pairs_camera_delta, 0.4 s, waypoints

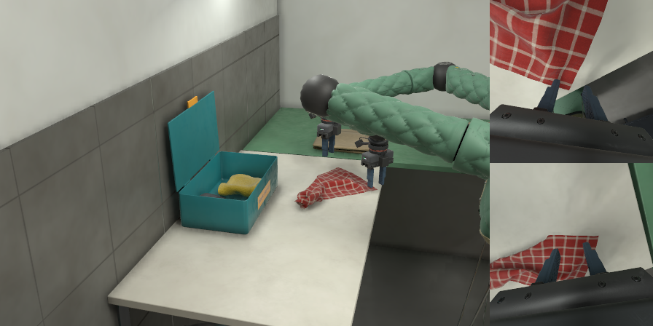R 326 -45 2170, 2 93 36, 58 -31 75, 42. L 481 72 2036, 3 93 36, 88 -19 43, 42. Base. Camera 855, -3 -93 -37

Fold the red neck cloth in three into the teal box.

R: position x=+0 y=+0 z=-1 | L: position x=-21 y=-37 z=-19 rotation rx=+0.1 ry=+1.7 rz=+0.7 | base forward=+0 left=+0 turn_left=+0.0
